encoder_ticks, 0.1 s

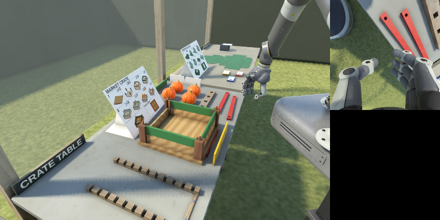R joints 7 48 -4 100 10 28 -47, 653 -87 149, 17 4 -98, 95 25 17, 37, tips 0 -31 176, 30 29 178, 0 29 178, -30 29 178. Torso joints 918. Base. Camera -335 562 677, 86 -11 -51, -14 -99 -2
2132,2597,2006,3182,2162,2364,1517,37,0,-31,176,30,29,178,0,29,178,-30,29,178,918,0,0,2048

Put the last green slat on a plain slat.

2131,2598,2004,3179,2161,2367,1517,37,0,-31,176,30,29,178,0,30,178,-30,29,178,918,36,0,2046
